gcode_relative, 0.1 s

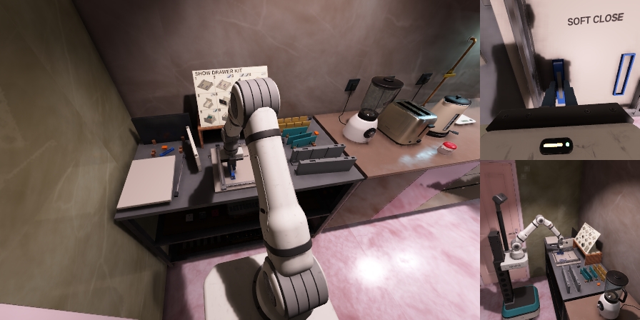R 611 46 52, 0 0 -100, -2 -100 0, 15. Base. Camera 3 133 739, 68 -15 -71, -21 -98 0

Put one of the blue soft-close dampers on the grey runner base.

G91 G1 X-0.3 Y0.5 Z-2.7 A0.0 B0.0 C0.0 S0.0
